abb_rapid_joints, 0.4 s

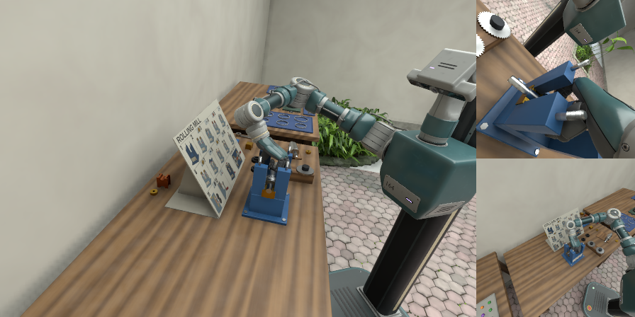R joints 116 51 -114 93 144 -91 -119, 456 -167 882, 11 20 -97, -88 48 0, 50, tips 15 13 124, 24 78 125, 7 79 125, -10 41 60, -22 41 54. Torso joints 503. Base. Camera 805 504 1362, -28 -83 -49, -96 27 8
MoveAbsJ [115.8,51.5,-114.0,93.1,143.9,-91.3,-118.9], vmax, fine, tool0;
g_MoveTo 50.4;
Set_thumb [15.3,12.9,124.2];
Set_index [24.1,78.0,125.2];
Set_middle [6.6,78.8,125.3];
Set_ring [-9.8,41.5,60.2];
Set_little [-21.8,40.6,54.2];
Set_torso [502.8];
Set_base [0.0,0.0,0.0];

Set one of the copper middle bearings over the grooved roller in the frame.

MoveAbsJ [116.0,51.5,-114.6,93.3,144.0,-90.9,-119.2], vmax, fine, tool0;
g_MoveTo 48.4;
Set_thumb [15.3,14.9,124.2];
Set_index [24.1,77.9,125.2];
Set_middle [6.6,78.6,125.3];
Set_ring [-9.7,40.8,64.4];
Set_little [-21.5,39.9,58.1];
Set_torso [508.6];
Set_base [0.0,0.1,0.0];
